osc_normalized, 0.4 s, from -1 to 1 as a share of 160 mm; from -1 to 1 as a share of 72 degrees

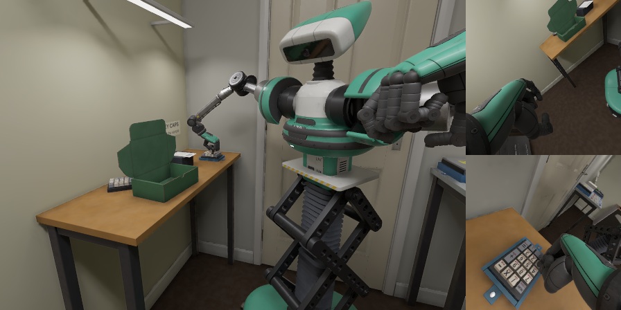R 160 -663 47, -6 -14 -99, -89 45 0, 0, tips 21 44 80, 18 44 123, 6 44 75, -10 40 66, -22 38 60. L 328 442 325, 1 0 -100, -65 76 -1, 16, tips 17 -25 107, 17 -69 108, 7 -43 74, -10 -40 66, -21 -39 60. Base. Camera 639 602 392, -42 -87 -26, -90 43 0

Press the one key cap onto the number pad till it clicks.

[0.001, 0.000, 0.067, 0.000, 0.000, 0.000, 1.00, 0.000, 0.000, 0.000, 0.006, -0.011, -0.001, 0.000, 0.000, 0.000, 0.000, 0.000, 0.000, 0.000, 0.000, 0.000, -0.001, 0.002, 0.000, 0.000, 0.000, 0.000, 0.67, 0.000, 0.000, 0.000, 0.000, 0.000, 0.000, 0.000, 0.000, 0.000, 0.000, 0.000, 0.000, 0.000, 0.000, 0.000, -0.001, 0.001, -0.001]
